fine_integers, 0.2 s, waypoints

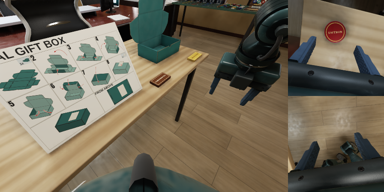R 380 -250 140, 16 -12 -98, -57 -82 1, 74. L 442 697 72, 18 21 -96, 74 -68 -1, 80. Base. Head 0 44. Camera 111 0 396, 72 0 -69, 0 -100 0
38031,-25038,14021,29182,-9116,2931,7450,44243,69734,7155,-27448,-12012,-3782,8022,0,0,0,-15,7674

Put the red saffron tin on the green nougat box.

38037,-24989,14017,29198,-9108,2949,7450,45549,71898,1827,-27449,-12010,-3782,8022,65,-33,1,3,7675
